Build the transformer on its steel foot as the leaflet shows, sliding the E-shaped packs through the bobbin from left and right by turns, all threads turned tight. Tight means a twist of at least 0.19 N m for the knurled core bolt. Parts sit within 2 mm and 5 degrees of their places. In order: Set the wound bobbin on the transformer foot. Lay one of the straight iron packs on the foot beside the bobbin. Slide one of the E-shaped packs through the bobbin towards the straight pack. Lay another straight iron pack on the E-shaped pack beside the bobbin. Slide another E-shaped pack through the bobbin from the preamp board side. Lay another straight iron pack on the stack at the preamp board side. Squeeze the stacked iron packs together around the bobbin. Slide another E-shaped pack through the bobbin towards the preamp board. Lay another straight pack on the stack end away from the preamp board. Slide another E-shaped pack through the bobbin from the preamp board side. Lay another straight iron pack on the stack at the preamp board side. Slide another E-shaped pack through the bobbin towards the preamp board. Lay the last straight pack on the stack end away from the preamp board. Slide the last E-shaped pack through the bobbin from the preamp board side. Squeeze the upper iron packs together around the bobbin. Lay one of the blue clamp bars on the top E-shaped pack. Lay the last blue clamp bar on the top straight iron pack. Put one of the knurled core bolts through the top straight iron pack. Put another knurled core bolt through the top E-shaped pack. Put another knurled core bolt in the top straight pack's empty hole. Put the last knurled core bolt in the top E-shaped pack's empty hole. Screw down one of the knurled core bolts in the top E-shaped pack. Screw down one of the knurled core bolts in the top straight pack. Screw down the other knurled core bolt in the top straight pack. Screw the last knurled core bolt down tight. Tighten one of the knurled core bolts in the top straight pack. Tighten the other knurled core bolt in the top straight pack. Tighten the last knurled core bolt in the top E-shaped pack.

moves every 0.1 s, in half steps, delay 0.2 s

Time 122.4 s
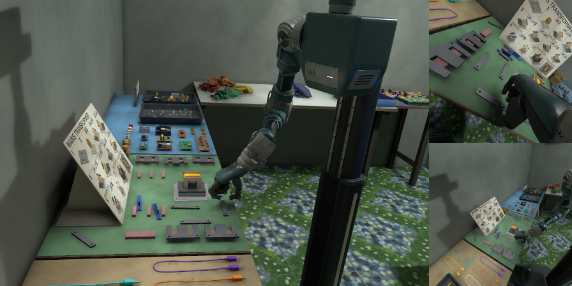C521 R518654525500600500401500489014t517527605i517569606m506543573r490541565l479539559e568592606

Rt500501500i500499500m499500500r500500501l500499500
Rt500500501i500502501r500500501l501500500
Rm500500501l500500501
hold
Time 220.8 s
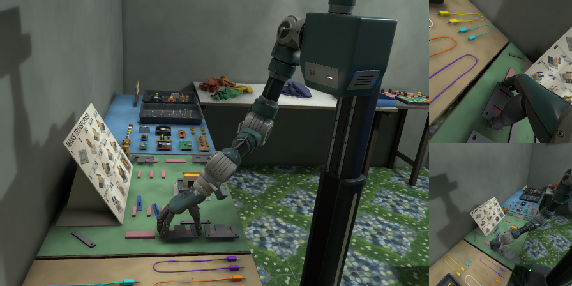C521 R485656478501600501402501479094t516496625i521606624m504605625r487604621l473601604e542600559

R502496499t499501500
R502480499t499501500i500496501m500498500
R500464500t499501500m500499500e483494511
R499464504t500499500i500498501e472490517
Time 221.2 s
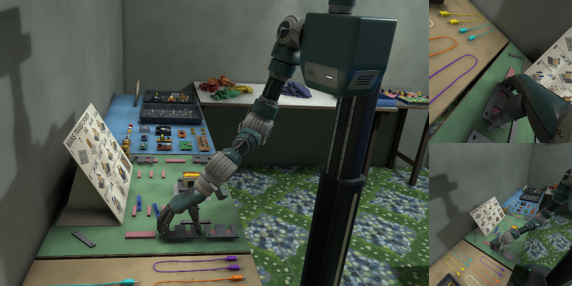C521 R485656478500600501402500479095t516494625i521605624m504604625r487604621l473601604e542600560

R497472510t500496499i500501500e475492518
R498484505t500495499
R501494502i500501500
hold
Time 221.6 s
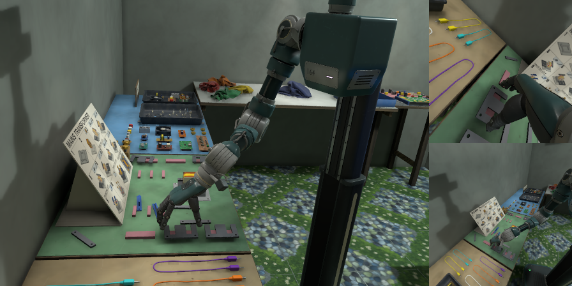C521 R485649479500600501402500479094t515494625i521603625m504603625r487604621l473601604e538599562

hold
hold
R502512495
R505524492500498500500
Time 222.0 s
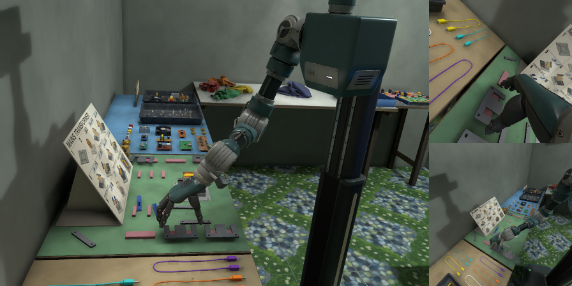C521 R485648479500600501402500479096t515490624i521603625m504603625r487604621l473601604e538599563

R506526494
R505524496
R504520499
R502516499
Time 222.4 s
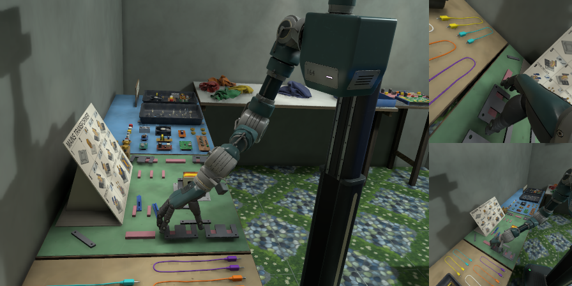C521 R485653478500600501402500478096t515490624i521603625m504603625r487604621l473601604e538599562

hold
hold
R504500499
hold
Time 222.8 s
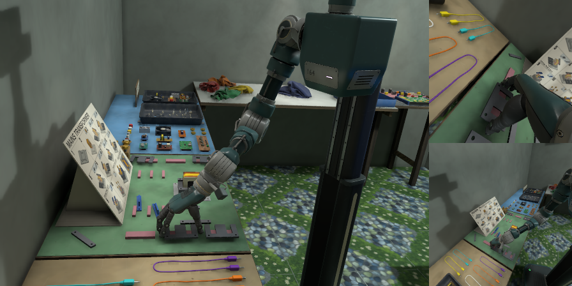C521 R485656478500600501402500478096t515490624i521604625m504603625r487604621l473601604e539599561

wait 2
Rt501504500i501504498m500499500r499509497l498503499
Rt502507501i502504498
Rt502509501i502504498r499509497l499503498
Rt502514501i501509496r499509496l499505497
Rt502518501i500509496m500498500l499506496
Rt503522501i500509496m500496501r499506498l499505497
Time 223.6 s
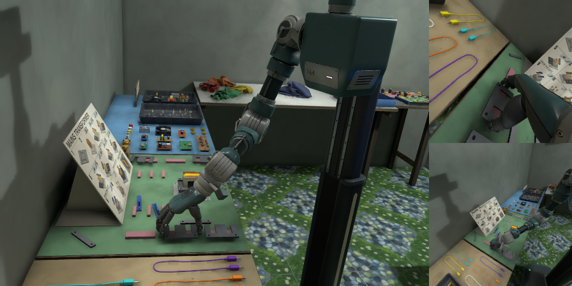C521 R485656478500600501402500478095t517495624i523608623m504603625r486613619l471604603e539599561

Rt502523499i500509495m500491501r500503499
R500498500500500500500t502523499r500503499
Rr500503499
Rt501520499
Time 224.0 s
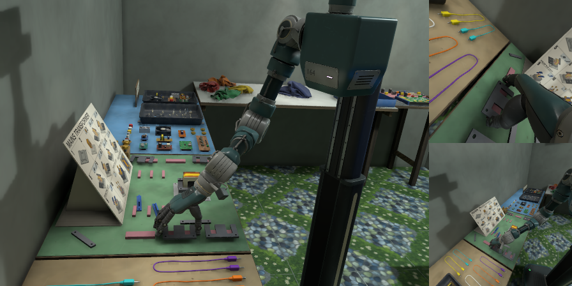C521 R486656478500600501402501478096t519502625i523620618m504608625r486622615l470609599e539599561

hold
Rt500520500m501489502
R497496499
R498480501
R499466509
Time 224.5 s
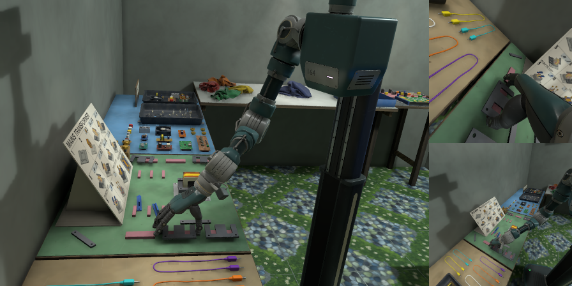C521 R486656478501600501402501478096t520503625i523623615m503608624r485625614l470610598e539599561

R506466540
R515476577e505498579
R521482605500498500500
R523486617
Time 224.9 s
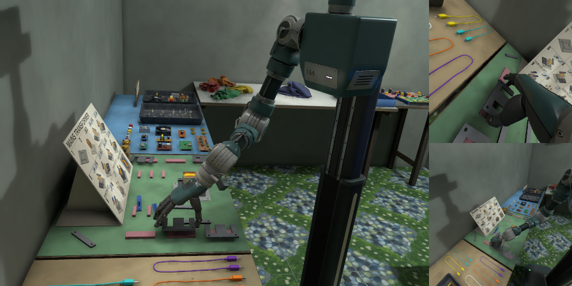C521 R486651484501600501402501478095t521507625i523623615m503612624r486625614l470610598e539599565

R523490622501498502500
R522490620e518462619
R519494610e512456610
R514500597
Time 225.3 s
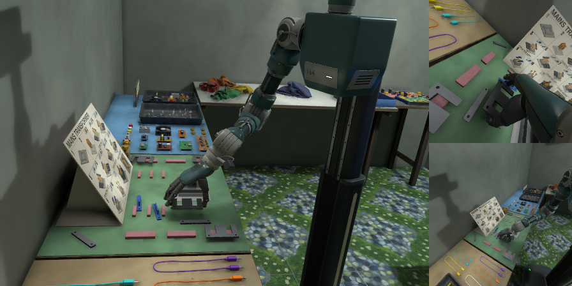C521 R491648509500600501403500477095t521507625i523623615m503612624r485625614l470610598e543596590

R506508570
R500510542502498499500
R500506519
R500502506500500500500
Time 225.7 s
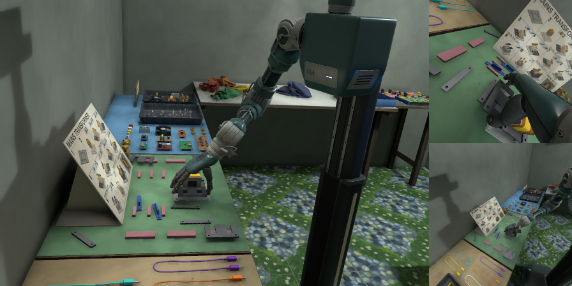C521 R493649528500600501403500477095t521507625i523623615m503612624r485625614l470610598e546587610

hold
hold
hold
hold
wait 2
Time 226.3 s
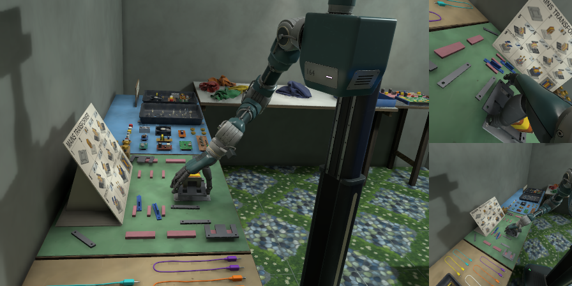C521 R493650530501600501403501476095t521507625i523623615m503612624r485625614l470610598e546586612

hold
R504498501
R506498504503498501500
R505500507505498502500
R505500509505498502500
R505500507
R503498508
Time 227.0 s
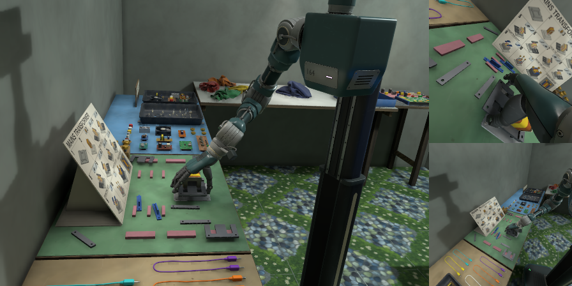C521 R493650531500600503403500475095t521507625i523623615m503612624r485625614l470610598e546586612

R501496508
R501496508
R499498509
R500498511502500499500
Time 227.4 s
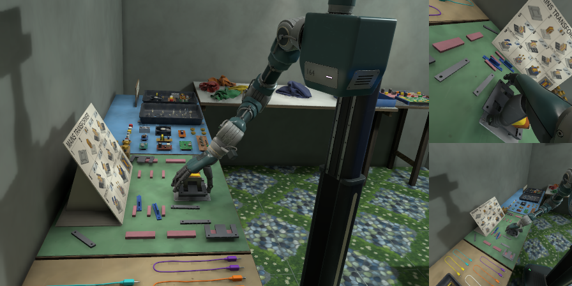C521 R493650533499600504403500475095t521507625i523623615m503612624r486625614l470610598e547585614

R500498511
R500498511
R500498511
R502498510
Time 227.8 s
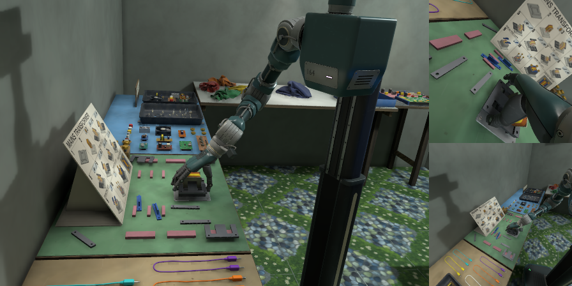C521 R493650535500600504403501475095t521507625i523623615m503612624r485625614l470610598e546583615

R502498510
R500498511
R499498509
R501498508
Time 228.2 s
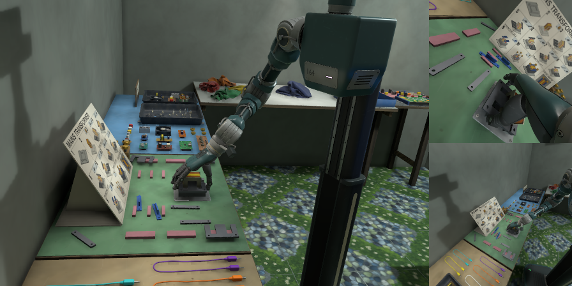C521 R493650538500600504403501475095t521507625i523623615m503612624r485625614l470610598e546582617

R502498510
R500498511
R500498511
R502498510
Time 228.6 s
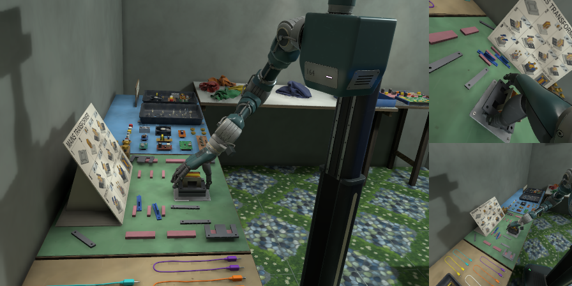C521 R492650540500600504403501475095t521507625i523623615m503612624r485625614l470610598e546580619

R502498510
R501498508
R501498508
R501498508
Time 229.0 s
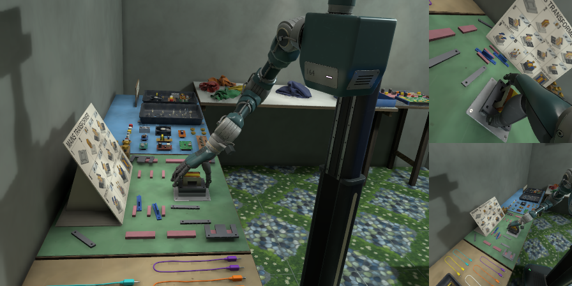C521 R492650542500600504403501475095t521507625i523623615m503612624r485625614l470610598e546579621

R500498506
hold
hold
hold
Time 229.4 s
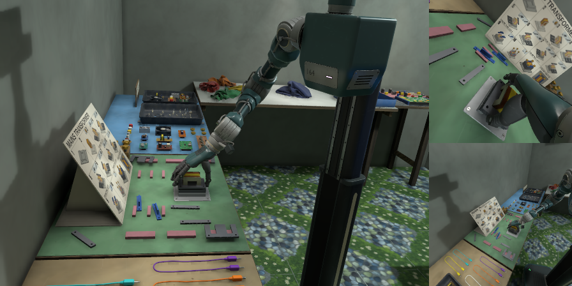C521 R492650544500600504403501475095t521507625i523623615m503612624r485625614l470610598e546577622

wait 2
R502500499
R504502501
R504502501
R502502499e493492505
Re493492505
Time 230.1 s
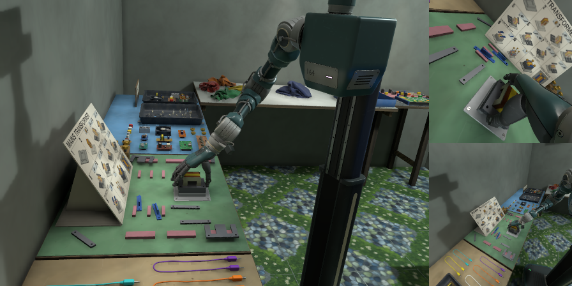C521 R492650544500600504403501475095t521507625i523623615m503612624r485625614l470610598e547578622

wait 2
Rt497497501m500504499
Rt496500502m500506499
Rt496503502m500507498
R502502499t497501501m500504499
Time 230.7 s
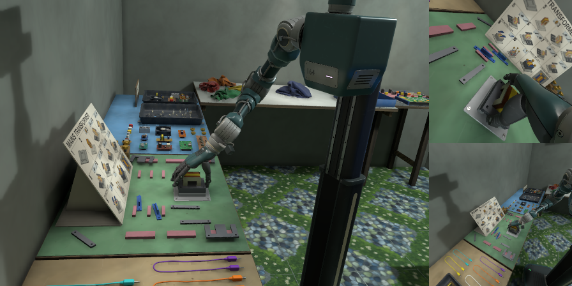C521 R492651544500600504403501475096t521507626i523623615m503612624r485625614l470610598e546577622

Rt497491498m500499500
R502500499t497483496m500497501
hold
Rt498492498m501499501
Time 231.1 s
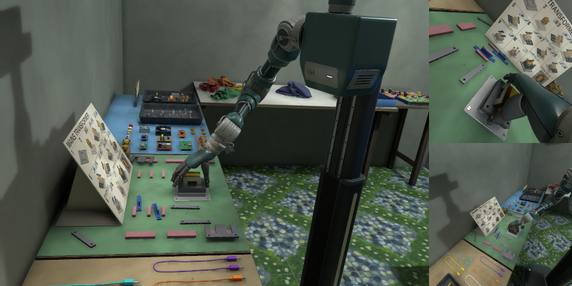C521 R492651544500600504403501475096t516504627i523623615m503618623r485625614l470610598e546577622

hold
Rt499499500
Rm500501500
Rt499499500
R502496499t499499500
R502484499
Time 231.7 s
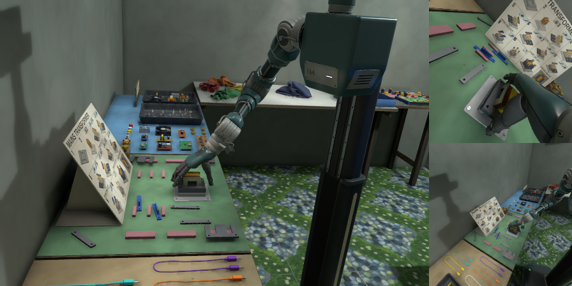C521 R492651544500600504403501475096t513489623i523623615m504616624r485625614l470610598e546577622

R503468497
R502450489t500499500
R504442482
R504448482
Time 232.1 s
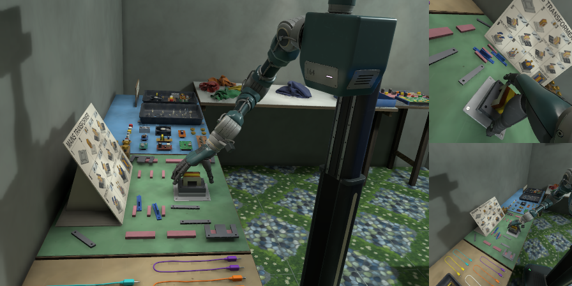C521 R492648544500600504403501475096t512489623i523623615m504617624r486625614l470610598e545576623

R503462486500498500500
R503480490
hold
hold
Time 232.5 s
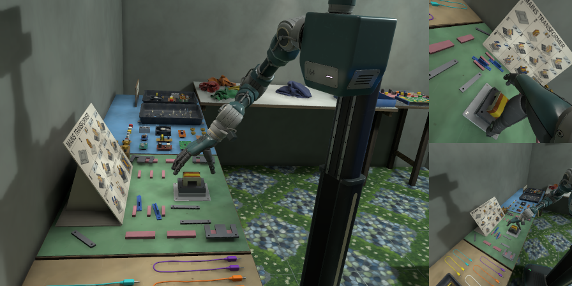C521 R492637541500600504403501474096t513488623i523623615m504617624r486625614l470610598e543575623

hold
Ri500499501m500499500
Rt501500500i498495503m500482502r500492504l500499501
Ri495489506m500447490r501456506l502479509
Rt502500500i493485507m502435466r503422481l507445502
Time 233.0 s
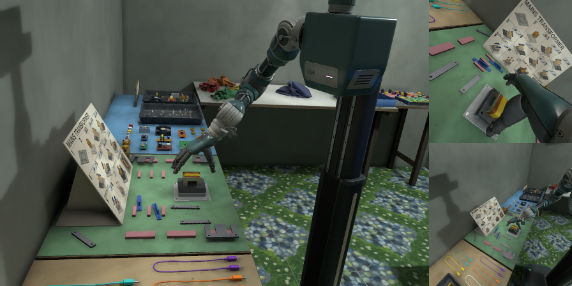C521 R492636540500600504403501474096t513488623i523623616m504615624r486624614l470610598e543575623

Ri495488505m503452451r504431451l509434473
Ri497493503r500465449l506457455
R502498499r501493472l502486463
Rm500500495r501500495l501499486
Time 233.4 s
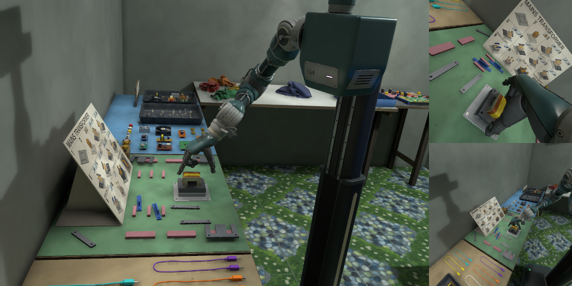C521 R492636540500600504403501474072t515489623i516607623m506545583r488541583l478543587e543575623

Rr500500498
Rr500500498l500500498
Rl500500498
Rl500500498
Rr500501499l500500498
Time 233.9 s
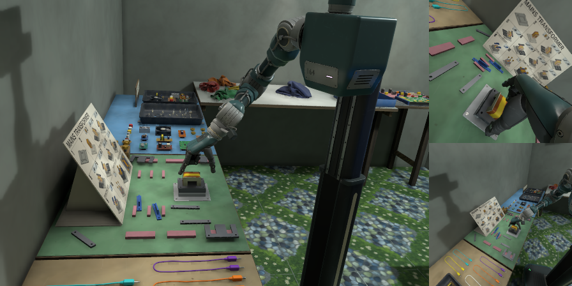C521 R492636540500600504403501474071t515488623i515604624m506544574r490539567l479539562e543575623

R502502493500494500500t501510501i500495501
R503508480500482500500t501515501i500489501
R503514463500466500500t500515498i500488501
R502520446497450499500t500512491i500492498
R501524434497438499500t500513484i500491490
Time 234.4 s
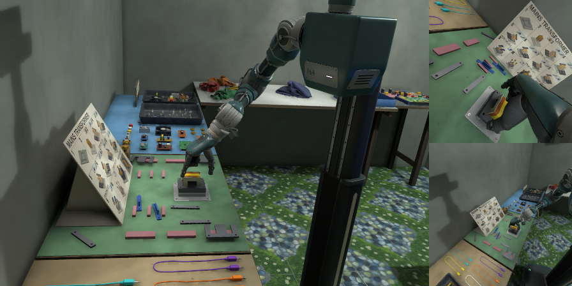C521 R493638538500600504406501465054t516500624i515595626m506544574r490540566l478539560e542575623

R502528429497430499500t500509486i500489483
R502528425497426499500t501510491i501490485
R502528425497426499500t501511497i501491492
R504528422497428499500t501508499i501490498
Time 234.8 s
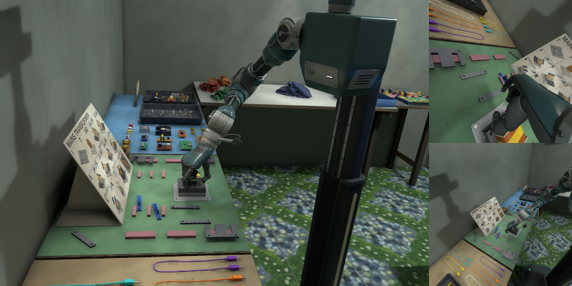C521 R493643524499600503433501426031t516515608i515579612m506544574r490540566l478539560e532574619

R504528422497428499500t500502499i501494499
R503526427497430499500t500499500i501496500
R502522435497436499500t500499500i500498500
R502518446497448499500t500501500
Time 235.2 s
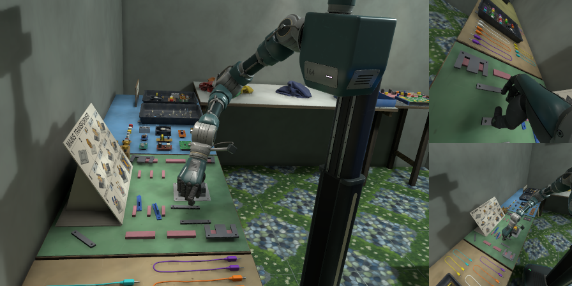C521 R493650507500600501480501402018t517524606i517570608m506544574r490540566l478539559e516572607

R503512461497464499500t500501499i500498499
R504506477499478498500t500504499i501495498m500500498r500500498l501501499
R505502490500490500500t501500500i500499500m500499500r500500501l501500500
Rt501501501i500502501m500500501r500500501
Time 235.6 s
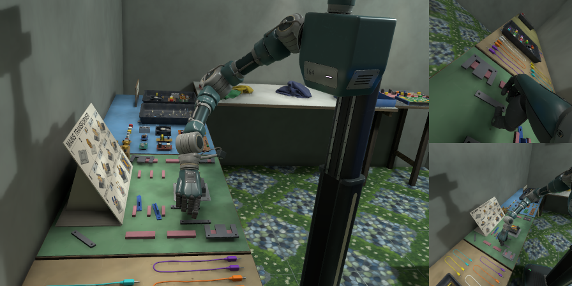C521 R493654497501600499514499401016t517524606i517567607m506544574r490540566l478539559e505570593

Rt500500501r500500501
hold
hold
hold
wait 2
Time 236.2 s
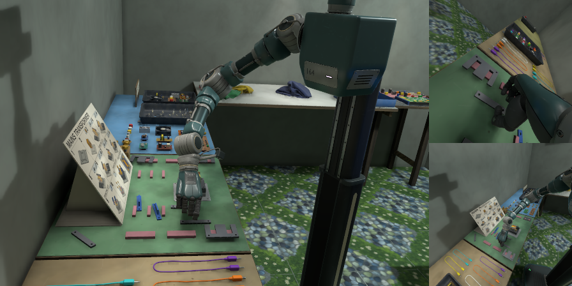C521 R493654497501600499516499401015t517526607i517568608m506544575r490540566l479539560e504570591

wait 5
R510512505
R516526509
R515532507
R510530503
R506524500
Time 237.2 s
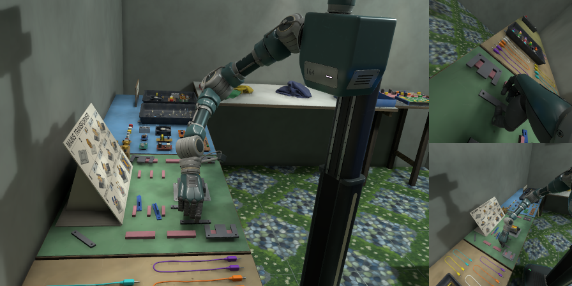C521 R495658498501600499516499401015t517526607i517568608m506544575r490540566l479539560e505571592

R504516499
hold
hold
hold
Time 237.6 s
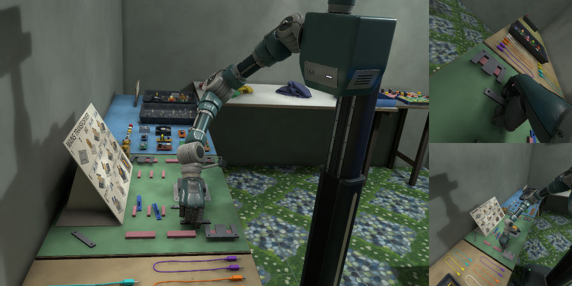C521 R495662498501600499516499401015t517526607i518568608m506544575r490540566l479539560e507573590

hold
Ri499500500
hold
hold
Rt500505500i500495500
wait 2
Ri500495500
hold
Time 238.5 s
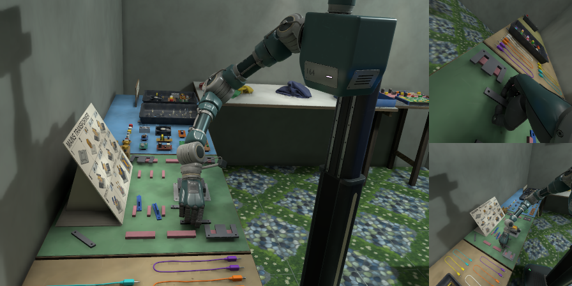C521 R495662498501600499516499401010t517529606i518565607m506544575r490540566l479539560e507573590

Rt500502500i500495500
Rt500503500i500495500
Rt500503500i500500501
Rt500500499i500499499
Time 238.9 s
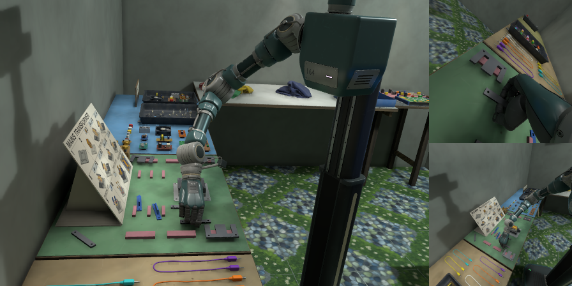C521 R495662498501600499516499401006t517531606i518560608m506544574r490540566l479539560e506573590

Rt501502498i501497498m500500497r500500498l500501498
Rt501503498i501495498r500500497l501500497
Rt501504499m500500497r500500497l501500497
R504500501m500500497r500500497l501500497
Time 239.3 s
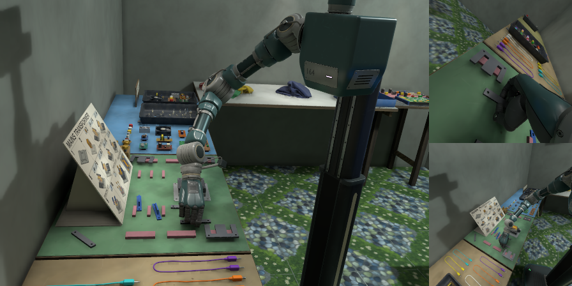C521 R495662498501600499516499401005t517532606i518560607m506544574r490540566l479539559e507573590

Rm500500497r500500497
Ri501495498m500500497r500500497l500500498
Rm500500497r500500497l500500498
hold
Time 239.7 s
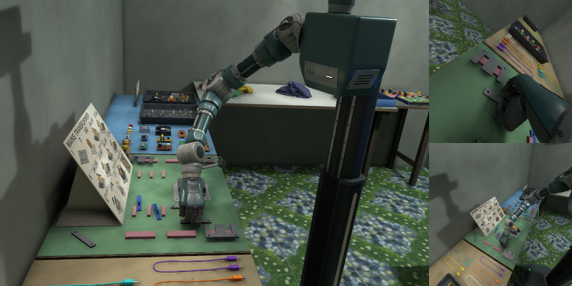C521 R495662498501600499516499401004t518533606i518559608m506544569r490540562l479539555e507573590

R503494501m500500497r500501497l500501498
R503482501
R500470506m500500497
R499462522m500501498r500501499l500501499
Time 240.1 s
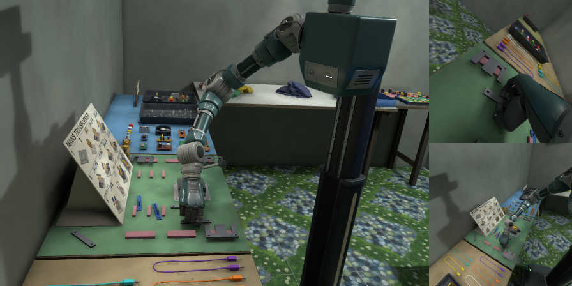C521 R495662498501600499516499401004t518533607i519559608m506544566r490540558l479540553e506573590

R494458549
R489454576
R487452594r499501499l500501499
R486450603
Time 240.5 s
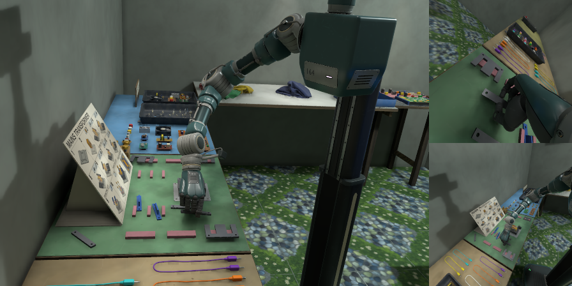C521 R494654504501600499516499401004t518532607i519559608m506545563r490541557l478541551e506568597

R487450605502500499500
R485450605
R487454598
R488460590
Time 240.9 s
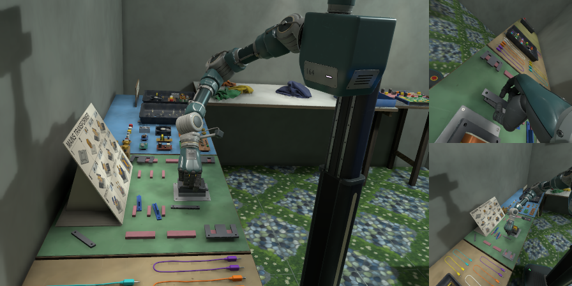C521 R491644526500600499516499401004t518532607i519559608m506545563r490542556l478542551e509555615

R492480567
R496508536
R500520511
hold
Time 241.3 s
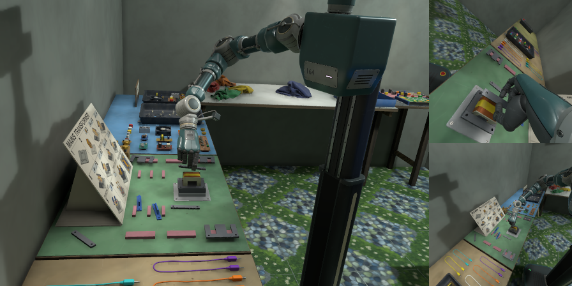C521 R488636545501600499516499401004t518532607i519559608m506545563r490542556l478542551e514542627

R502502499
hold
hold
hold
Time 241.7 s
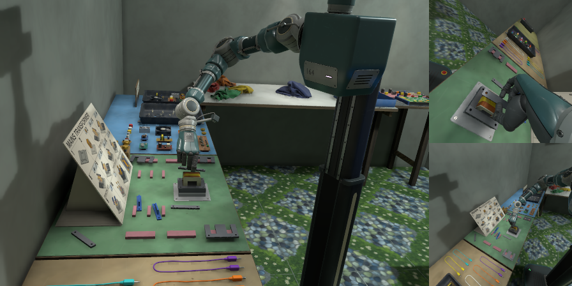C521 R488639546501600499516499401004t518532607i519559608m506545563r490542556l478542551e514544626

R504508499
R504516501500502500500
R505520502
R504516501
R504510499
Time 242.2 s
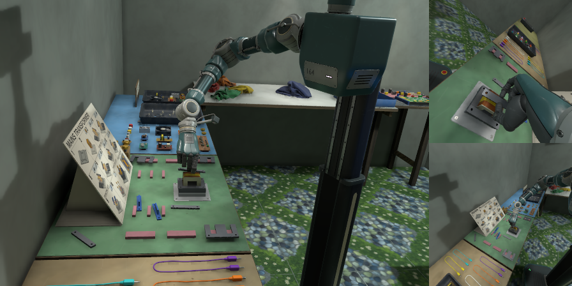C521 R488641546501600499516499401004t518532607i519559608m506545563r490542556l478542551e514545626

hold
hold
Rt499503498i500496498r500501500
Rt500501499i500499499
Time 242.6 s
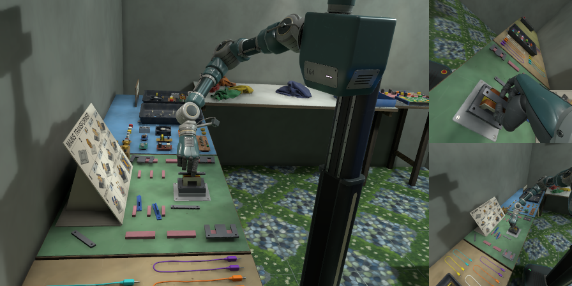C521 R488643547501600499515499401004t518532607i519559608m506545563r490542556l478542551e514546626

Rt500499500i500501500r500499500
Rt500498500r500499500
Rt500497501i500502500
Rt500497500i500503500
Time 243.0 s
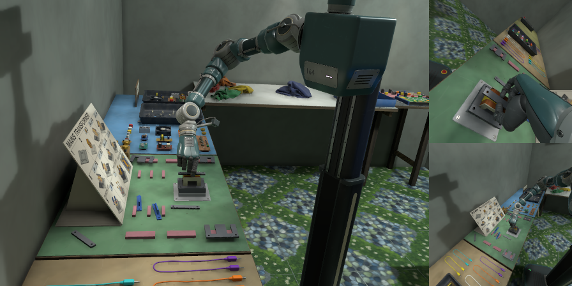C521 R488643547501600499515499401005t518533606i518560608m506545563r490542556l478542551e514546626

Rt499495500i499506500m500499503r500499502l500499502
Rt499497500m500499507r500499506l500499503
Rm500498507l501498506
Rm500500506l501499503
